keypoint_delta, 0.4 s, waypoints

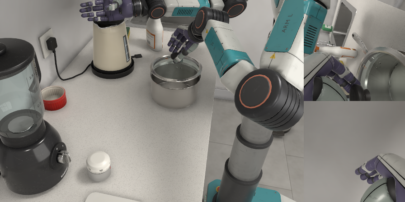R -183 352 935, -57 -17 -81, -82 18 54, 93, tips 15 -10 122, 21 103 119, 4 105 123, -13 105 119, -28 102 98. L 90 487 859, -53 85 9, -16 0 -99, 32, tips 15 -23 122, 21 -70 123, 4 -71 124, -12 -64 120, -28 -65 108. Camera 1564, 1 62 78, 100 -1 0

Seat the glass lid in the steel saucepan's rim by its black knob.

R500500500 L503517501499497515494497486t500481495i499511497m501509497r500500500l500499500
